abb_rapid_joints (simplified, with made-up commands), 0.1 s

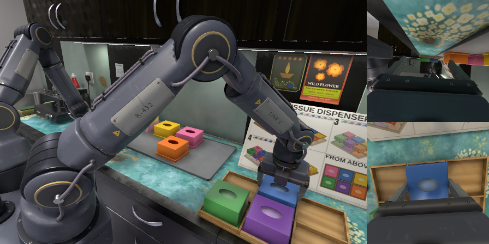R joints 33 35 -12 78 7 41 -49, 497 -545 63, 31 1 -95, 2 -100 0, 100. L joints 11 39 -11 117 58 58 24, 384 104 70, 2 -88 -47, 100 2 0, 110. Torso joints 525. Base. Camera -81 -565 462, 78 51 -36, 55 -83 3
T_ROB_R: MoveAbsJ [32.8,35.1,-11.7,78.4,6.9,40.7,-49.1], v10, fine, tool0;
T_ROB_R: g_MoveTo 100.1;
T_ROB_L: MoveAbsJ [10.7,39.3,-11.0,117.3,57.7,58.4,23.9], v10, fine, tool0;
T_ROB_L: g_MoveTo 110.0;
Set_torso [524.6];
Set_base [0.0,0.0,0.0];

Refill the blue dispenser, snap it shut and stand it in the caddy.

T_ROB_R: MoveAbsJ [32.8,35.2,-11.7,78.3,6.9,40.7,-49.1], v10, fine, tool0;
T_ROB_R: g_MoveTo 110.0;
Set_base [0.1,0.0,0.0];
